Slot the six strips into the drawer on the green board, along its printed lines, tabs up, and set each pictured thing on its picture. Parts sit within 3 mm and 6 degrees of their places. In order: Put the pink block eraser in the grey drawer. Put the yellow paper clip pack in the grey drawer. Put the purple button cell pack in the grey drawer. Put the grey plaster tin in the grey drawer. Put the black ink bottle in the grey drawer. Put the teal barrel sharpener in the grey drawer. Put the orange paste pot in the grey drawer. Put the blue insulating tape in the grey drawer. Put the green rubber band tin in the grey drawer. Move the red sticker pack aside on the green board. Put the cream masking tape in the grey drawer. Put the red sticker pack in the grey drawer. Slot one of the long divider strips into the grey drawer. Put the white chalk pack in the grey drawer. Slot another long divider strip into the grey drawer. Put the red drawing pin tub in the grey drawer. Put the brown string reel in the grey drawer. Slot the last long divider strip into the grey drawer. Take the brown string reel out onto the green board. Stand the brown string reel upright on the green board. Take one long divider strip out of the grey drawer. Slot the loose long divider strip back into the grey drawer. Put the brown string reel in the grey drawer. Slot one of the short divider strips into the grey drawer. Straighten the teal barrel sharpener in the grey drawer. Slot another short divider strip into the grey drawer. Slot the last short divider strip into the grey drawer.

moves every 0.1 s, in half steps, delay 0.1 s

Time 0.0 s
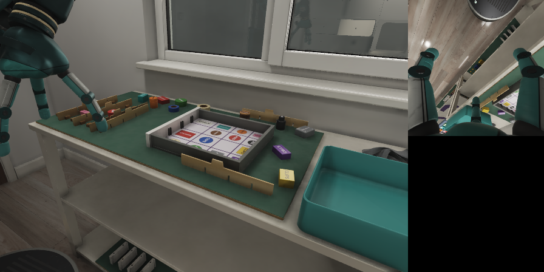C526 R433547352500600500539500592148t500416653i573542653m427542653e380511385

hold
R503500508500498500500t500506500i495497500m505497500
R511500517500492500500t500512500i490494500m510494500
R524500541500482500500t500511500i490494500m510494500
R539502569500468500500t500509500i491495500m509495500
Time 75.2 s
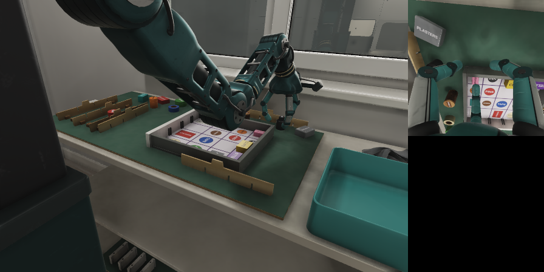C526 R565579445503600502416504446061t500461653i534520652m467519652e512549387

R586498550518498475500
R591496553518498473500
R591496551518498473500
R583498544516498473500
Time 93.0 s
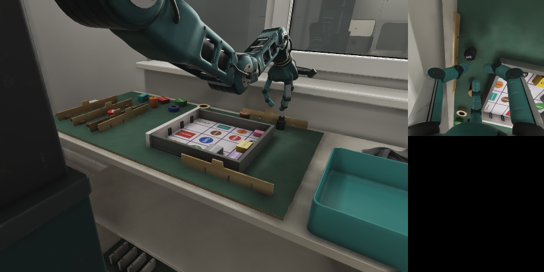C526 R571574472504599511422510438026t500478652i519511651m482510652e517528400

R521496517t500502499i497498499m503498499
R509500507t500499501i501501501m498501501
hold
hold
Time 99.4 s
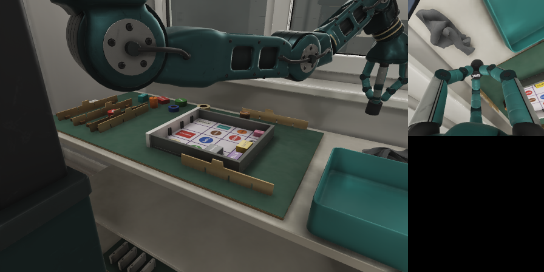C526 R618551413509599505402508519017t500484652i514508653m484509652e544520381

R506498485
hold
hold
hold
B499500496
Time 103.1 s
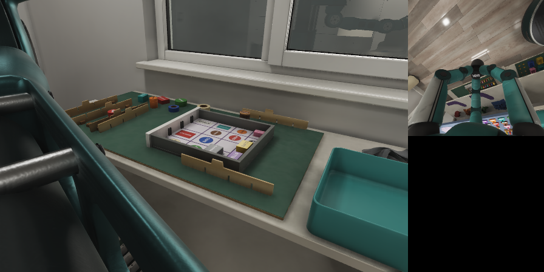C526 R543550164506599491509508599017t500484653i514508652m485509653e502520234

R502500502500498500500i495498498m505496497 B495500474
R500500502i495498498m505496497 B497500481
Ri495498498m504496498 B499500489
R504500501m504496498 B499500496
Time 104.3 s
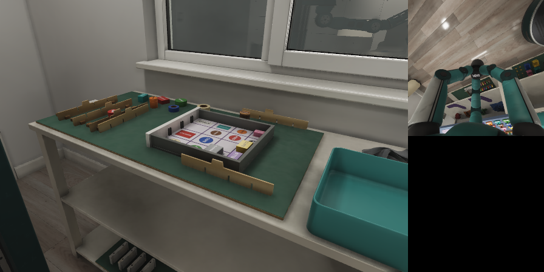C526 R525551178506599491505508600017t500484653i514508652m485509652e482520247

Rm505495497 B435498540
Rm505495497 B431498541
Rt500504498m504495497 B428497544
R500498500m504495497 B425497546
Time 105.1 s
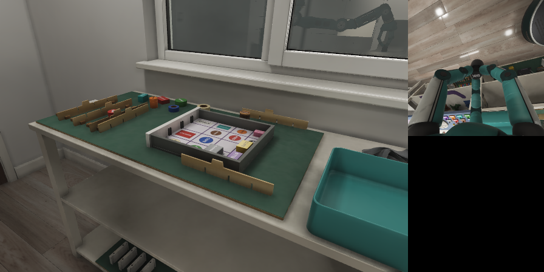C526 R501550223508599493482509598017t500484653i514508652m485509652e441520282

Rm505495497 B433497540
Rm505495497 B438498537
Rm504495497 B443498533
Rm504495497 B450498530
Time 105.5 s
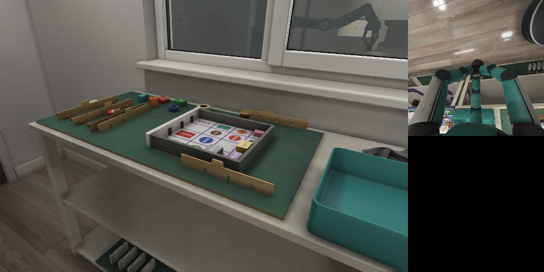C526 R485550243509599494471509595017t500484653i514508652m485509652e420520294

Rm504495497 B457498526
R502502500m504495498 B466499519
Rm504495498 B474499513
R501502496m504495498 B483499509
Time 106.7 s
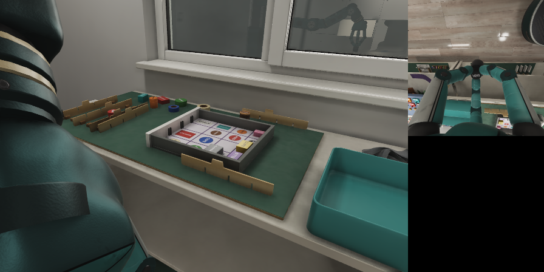C526 R489550274510599496454508588017t500484653i514508652m484509652e420520314

Ri496498498m505495497 B538502569
Rm505495497 B542503576
R501500504m504495498 B545503579
Rm504495498 B547503583
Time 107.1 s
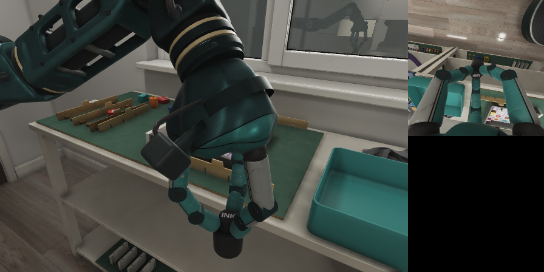C526 R513550313510599498438508578017t500484653i514508652m485509652e438520340

Rm504495498 B548504586
Rm505495497 B548504588
Rm505495497 B548504587
Rm505495497 B548504583
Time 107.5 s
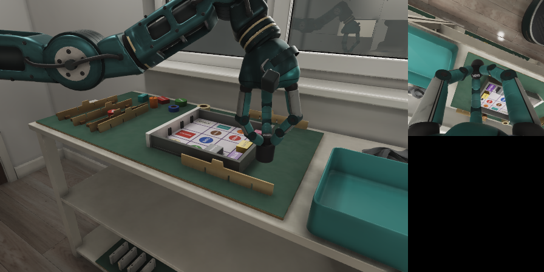C526 R532551366510599500421508561017t500484653i514508652m484509652e453520374

Rm504495497 B546504582
Rm504495498 B544504577
Rm504495498 B540503570
Rm504495498 B537503562
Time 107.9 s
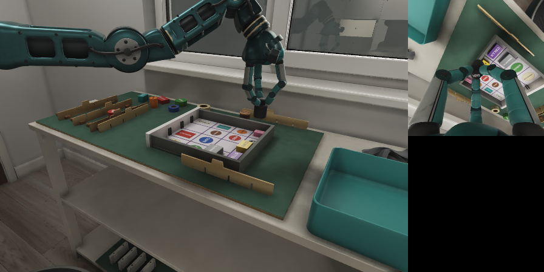C526 R537551425510599502408508539017t500484653i514508652m484509652e458520408

Rm504495497 B532502555
R499498496m504495497 B527502547
Rm504495497 B522502537
Rm504495498 B516501528
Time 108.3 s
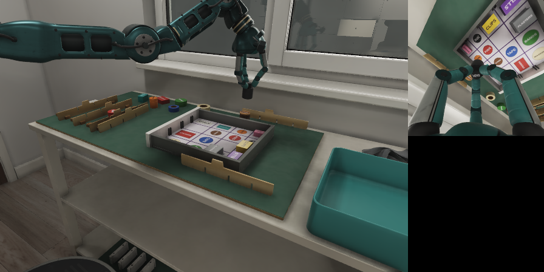C526 R534551455510599504404508526017t500484653i514508652m484509652e458520430

R499498496m504495498 B510501516
R501498494m504495498
Rm504495498
Rm504495498
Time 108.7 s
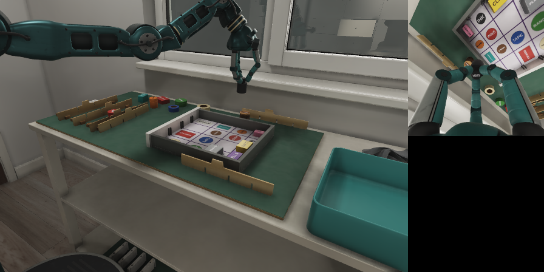C526 R533551464510599504403508523017t500484653i514508652m484509652e458520434

Rt500505498m504495498
Rm504495498
Rm505495497
Rm505495497
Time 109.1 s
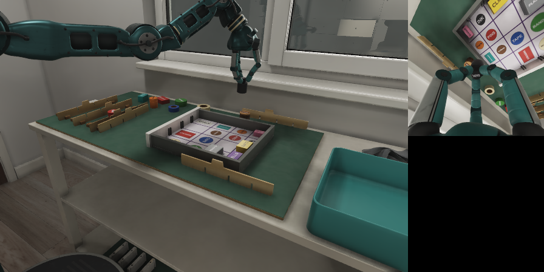C526 R533550464510599504403508522017t500485653i514508652m484509652e458520434

Rm505495497
Rm504495498
Rm504495498
Rm504495498
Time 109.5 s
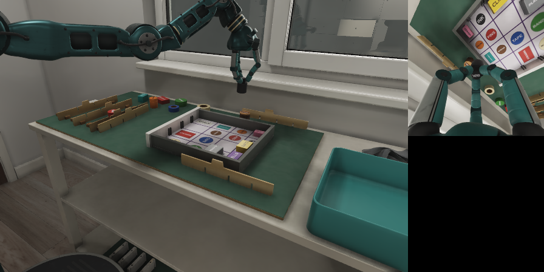C526 R533550464510599504403508522017t500485653i514508652m484509652e458520434

R501500496m505495497 B500500500
R506502487500502500500m505495497
R512518470498506498500m505495497
R519540451496510499500m504495498
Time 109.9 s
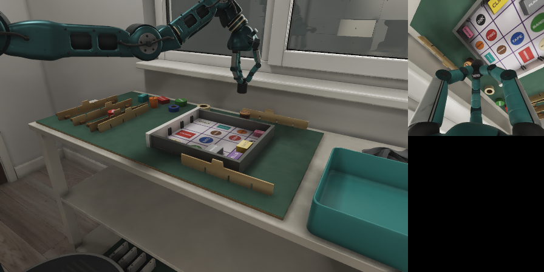C526 R533551463510599504403509523017t500485653i514508652m485509652e458521433

R523564440493512497500m504495498
R525576436493512497500m504495498
R521578436495512497500m505495497
R520568434495512497500m505495497
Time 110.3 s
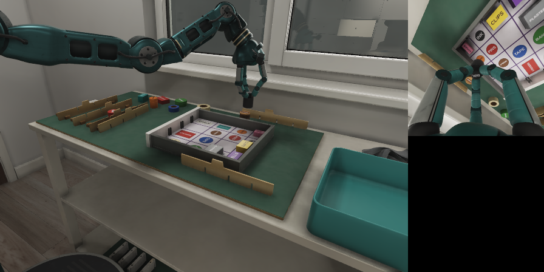C526 R539566449512599499406512532017t500485653i514508652m484509652e459532427

R517552441494512499500m505495497
R512530458496508499500m505495498
R505512479498504498500m505495497
R501504494m505495498
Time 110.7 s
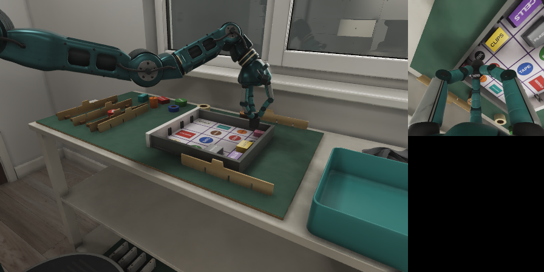C526 R541573440513599496408513537017t500485653i515508652m484509652e459537423

Rm505495497
Rm505495497
Rm505495497
R500504500500500502500m505495497
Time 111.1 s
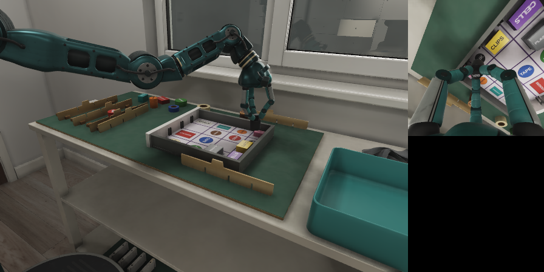C526 R541574439513599495408514537017t500485653i515508652m485509652e459537423

R500514500501500504500m504495498
R500528500501500504500m505495498
R500542500501500504500m505495498
R500548500501500504500m505495497
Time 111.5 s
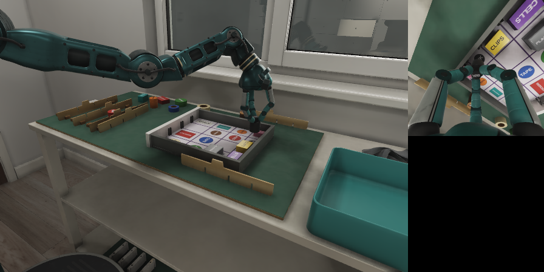C526 R541578440511599496408511537017t500485653i515508652m484509653e460536423

R500546498m505495497
R500532500m505495497
R498522500m505495497
Rm505495497
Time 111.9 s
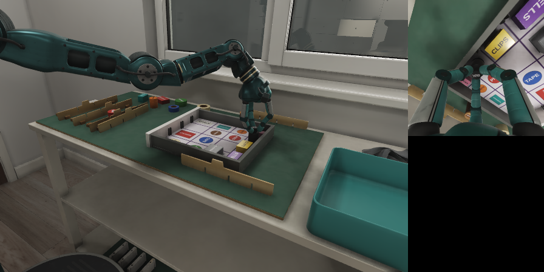C526 R541586439509600496408510537017t500485653i515508652m485509652e459538423

R500504500m505495497
Rm504496498
Rm504496497
Ri495497498m505495497
Rt500503499i497499499m503497499
Rt500499500i500500501m500500501
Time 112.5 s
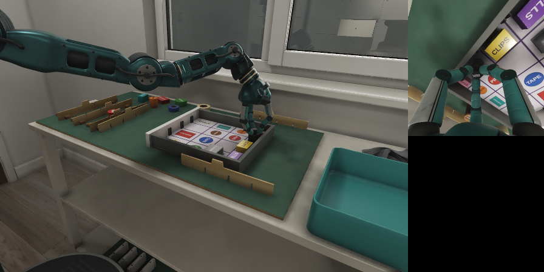C526 R541586439509599496408510537018t500484653i515509653m484509653e459538423

Ri501501500m499500500
Rt500498500i502501500m499501500
Rt500498500m498501500
Rt500497500i503502500m497502500
Rt500495500i505503500m496503500
Ri503502500m498501500
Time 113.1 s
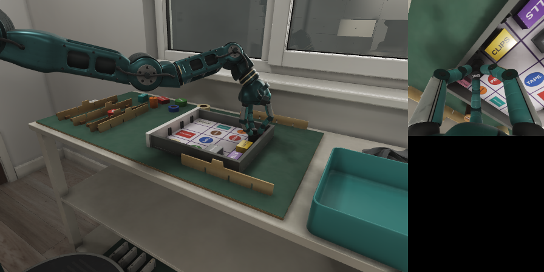C526 R541587439509600496408510537025t500480653i518511653m481511652e459538423

Ri501501500
hold
R500496500
R500492500
R500482500
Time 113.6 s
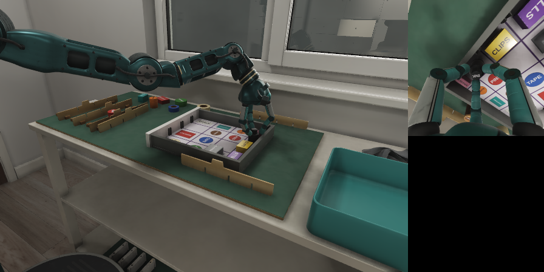C526 R541586439509599496408510537029t500477653i520511652m480511652e459538423

R500470500
R498454500
R496440499500502500500
R485450496504510497500
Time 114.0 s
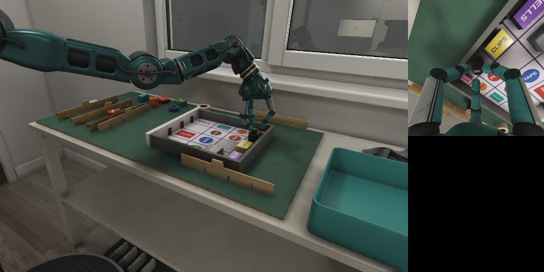C526 R541579439509599496408510537029t500477653i520511652m480511652e460536423

R470480490507522495500
R451514485511534492500
R443528482515542492500
R447526484515538494500
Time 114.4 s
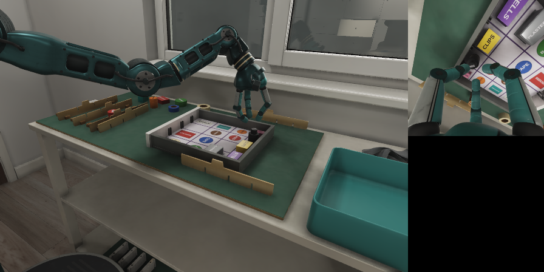C526 R534576437514599500416512553029t500477653i520511652m480511652e455549422

R462516488512528496500
R477508493508516499500
R490504498502508500500
hold
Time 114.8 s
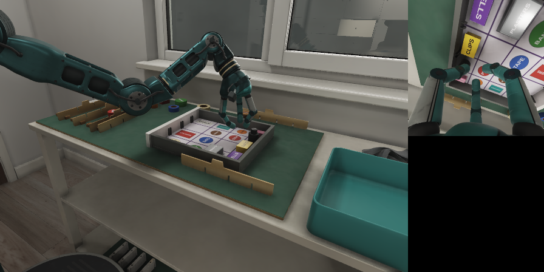C526 R527579435517598506427509568029t500477653i520511652m480511652e451555420

hold
hold
hold
hold
Re500494498
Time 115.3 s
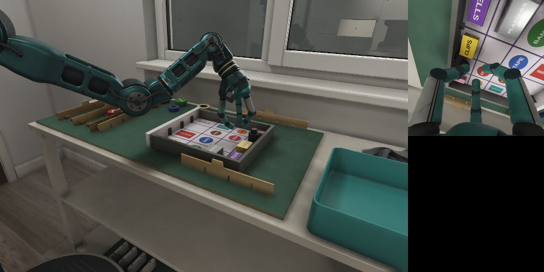C526 R527579435517598505428509568029t500477653i520511652m480511652e451555421

Re498490498
R500502500e495488497
Re493488497
R500502500e493484497
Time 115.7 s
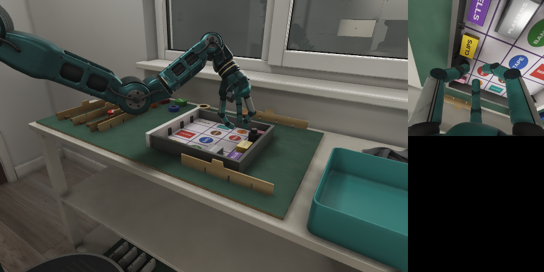C526 R527579435517598505428509568029t500477653i520511652m480511652e450553420

Re493482495
Re491480495
Re491478495
Re491474495
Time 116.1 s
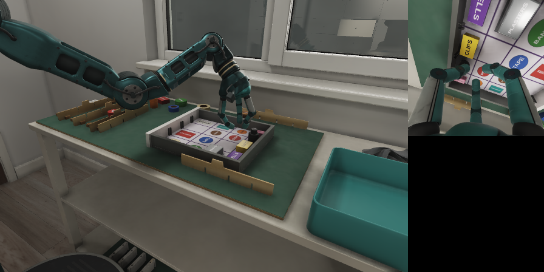C526 R527579435517598505428509568029t500477653i520511652m480511652e449549420

Re491472495
Re491470495
Re491470495
Re491468495
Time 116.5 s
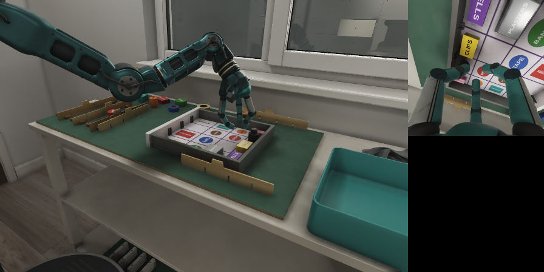C526 R527579435517598505428509568029t500477653i520511652m480511652e447543419

Re491466495
Re491464495
Re493464497
Re495464497
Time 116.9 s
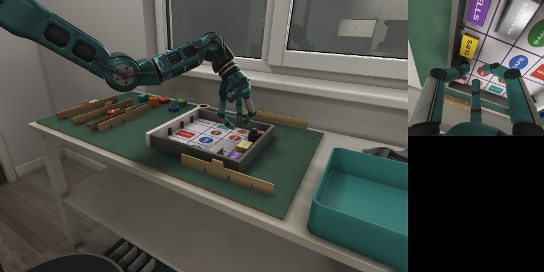C526 R527579435517598505428509568029t500477653i520511652m480511652e445535418

Re495464497
Re495462497
Re498460498
Re498462498
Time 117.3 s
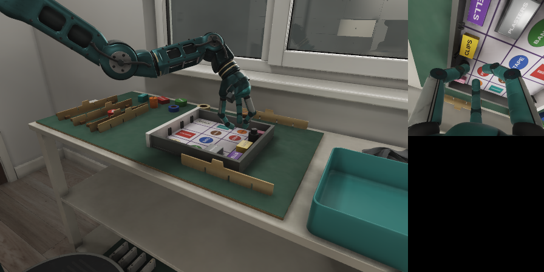C526 R527579435517598505427509568029t500477653i520511652m480511652e445527418

R500498500e500466498
Re500470500
Re500474500
Re502478500
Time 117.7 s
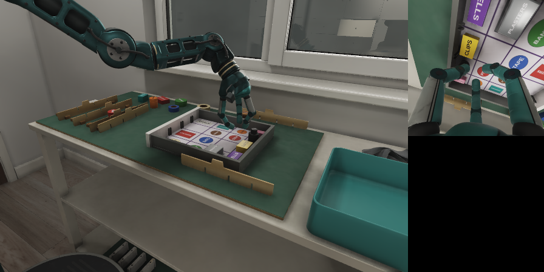C526 R527579435517598505428509568029t500477653i520511652m480511652e445521418

hold
Re500488500
R500498500
hold
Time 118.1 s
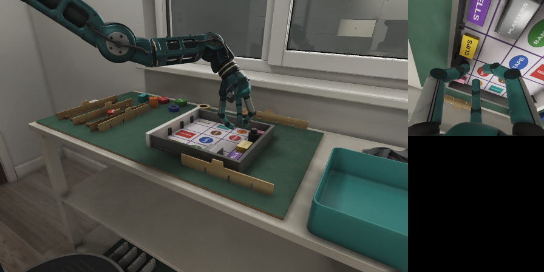C526 R528579435517598505427509568029t500477653i520511652m480511652e445518418

hold
hold
R491498497500506500500t500501500
R476498491500518500500
R453496483500536498500
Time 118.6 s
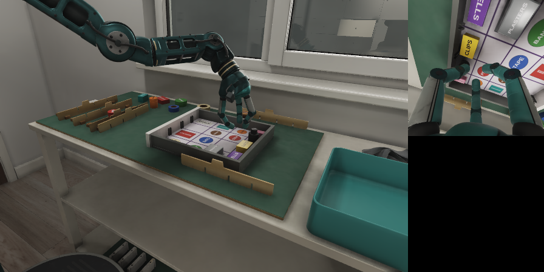C526 R526579435517598504430509570028t500478653i520511652m480511652e443520418

R429492474497554496500
R412494469497568496500
R404500468499574494500
R408510467499572492500
